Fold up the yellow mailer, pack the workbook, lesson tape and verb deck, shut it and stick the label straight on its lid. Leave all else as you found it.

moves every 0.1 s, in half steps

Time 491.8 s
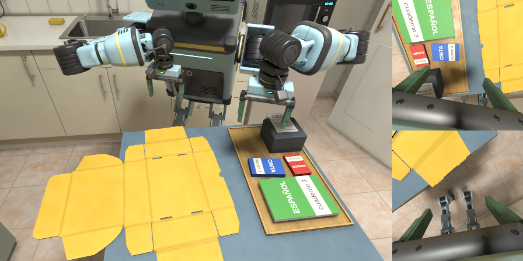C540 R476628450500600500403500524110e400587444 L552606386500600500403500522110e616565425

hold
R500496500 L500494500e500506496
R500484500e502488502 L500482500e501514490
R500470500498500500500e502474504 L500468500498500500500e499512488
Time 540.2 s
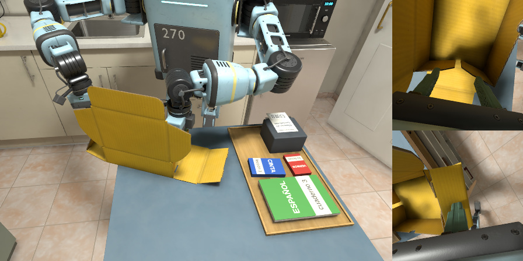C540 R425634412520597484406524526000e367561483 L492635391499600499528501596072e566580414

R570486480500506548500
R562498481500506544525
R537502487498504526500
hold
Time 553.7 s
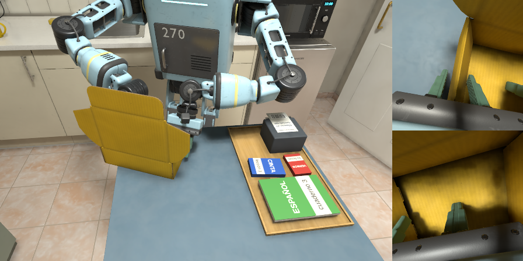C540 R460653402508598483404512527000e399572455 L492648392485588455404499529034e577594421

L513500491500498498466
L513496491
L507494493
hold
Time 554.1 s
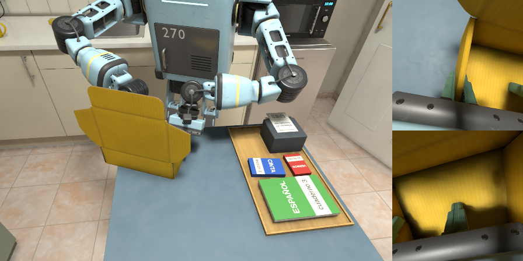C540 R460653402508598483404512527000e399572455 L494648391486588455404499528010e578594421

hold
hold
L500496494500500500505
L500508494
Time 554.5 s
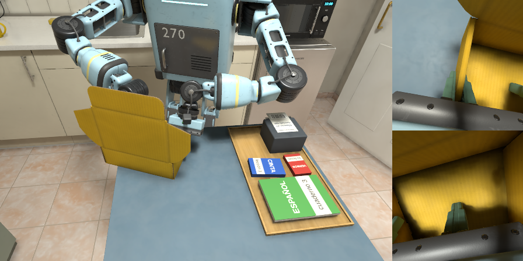C540 R460653402508598483404512527000e399572455 L494648391487588455404500528010e577594421

L500524494
L500538494
L500550496
L502544498502502498505
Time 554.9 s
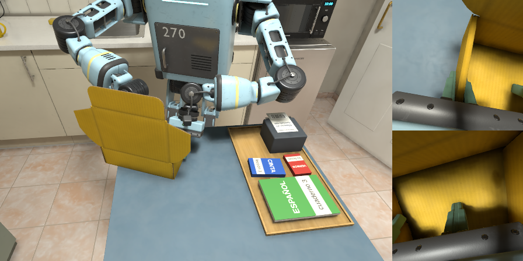C540 R460653402508598483404512527000e399572455 L494650391487588454404501528009e577595422

hold
hold
hold
R498502504 L500534496498502502490
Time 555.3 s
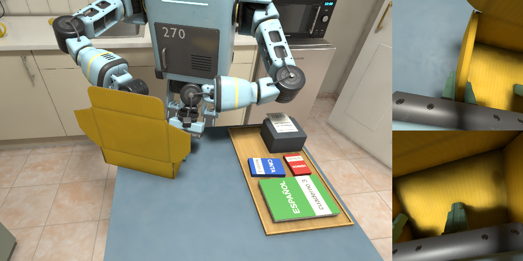C540 R460653402508598483404512527000e399572455 L494651391488589456404500528009e577595422

R498476504502496500500 L500530496
R494444503500480498500 L500518494e504500500
R488422503497462494500 L500504494
R485428509497448494500e460458521 L503494492
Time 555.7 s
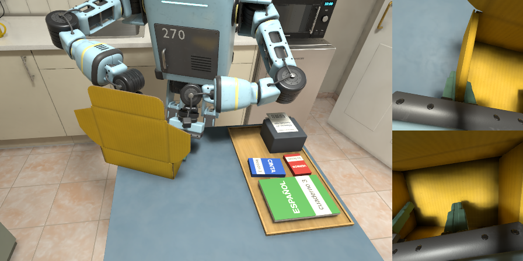C540 R459643403512598484402514512000e393567457 L494651391487589456404500528009e577595421

R483438513497442494500e462464525 L511486487
R483442515495440492500e462474529 L532488477
R477446516495438490500e459482531 L553498462500498500500
R467456515491440489500e455490536 L562504455502496500500
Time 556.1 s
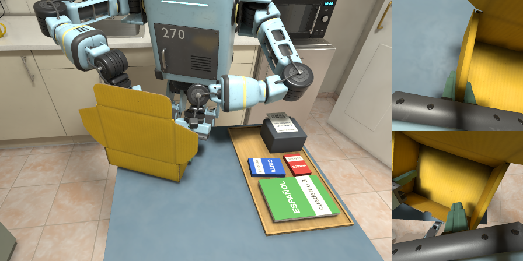C540 R454629406524596488408519467000e385560463 L500649385487588454404501528009e583592422

R455462512485442489500 L558506457
R437468511479444486500 L536512471
R423478510475446484500 L515524491500498500500
R415482511473448482500 L504518500
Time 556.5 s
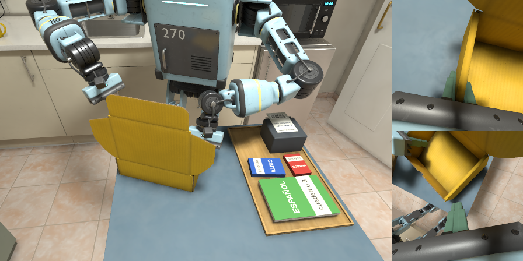C540 R441621408539591486432519429000e372561476 L509651379488589455404500526009e589591423

R415482509473450482500
R431488506477458486500
R452492504483470491500e481506533
R476498502492484495500
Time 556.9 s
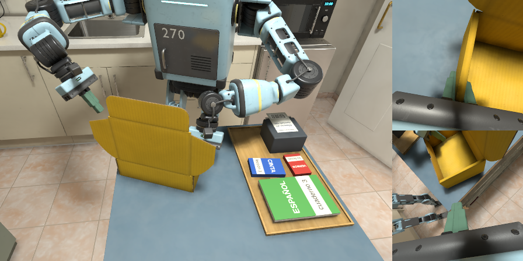C540 R426617410553584485458511410000e365565488 L509651379488589455403500526009e589591423

hold
hold
hold
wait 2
R500504500
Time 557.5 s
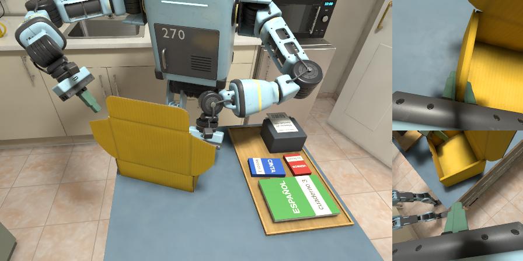C540 R425617410553583486460510409000e364565488 L509651379488589455403500526009e589591423

R500504502
hold
hold
hold
L500510502498500502515
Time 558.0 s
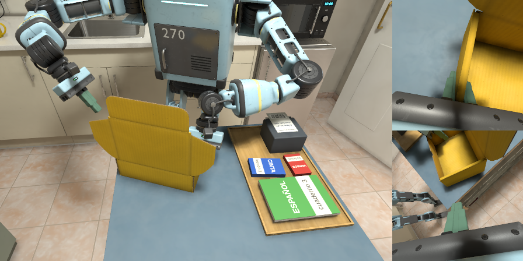C540 R425617411553583486460510409000e364565489 L509651379488589456403500526009e589591423

hold
L502510502498500500500
hold
L502518502496498496506
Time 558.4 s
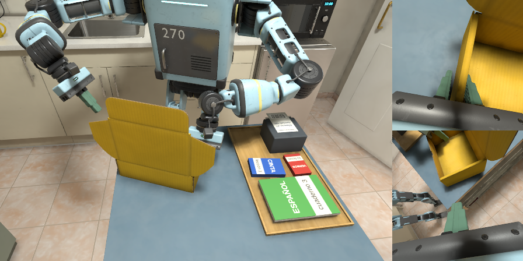C540 R425618411553583486460510409000e364565489 L509651379488589456403500526024e589591423

L500530500495494490500
L500536498495494490500
L496534500497496494500
L496518502498498500507
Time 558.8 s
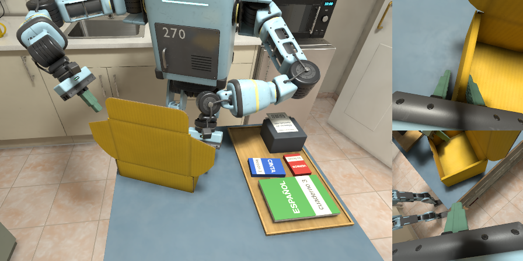C540 R426617411553583486460510409000e365565489 L510651379493589455403504524030e587591423

L496488506500502506500
L499446514503504506505e520472498
L506398527510502501500e519448488
L522392526518502503500e533444495
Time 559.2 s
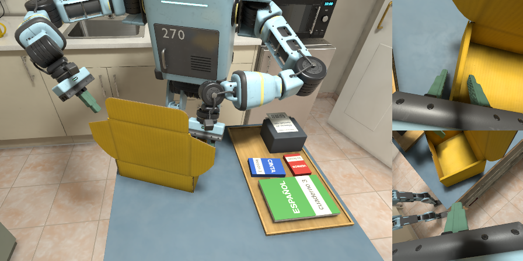C540 R425617411553583486460510409000e364564489 L509639382489591461404500526042e590585421

L539418511525506516500
L555442488529512533497
L571462472533514543500
L583472465530512549500
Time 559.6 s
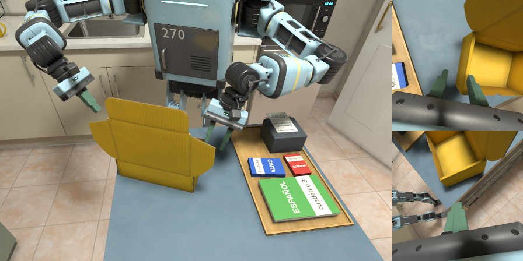C540 R425617411553583486460510409000e364565489 L521625380467593482409474531039e606578428

L589476465526506550497
L597482466520496546496
L605490470515486539500
L610500477509478535500
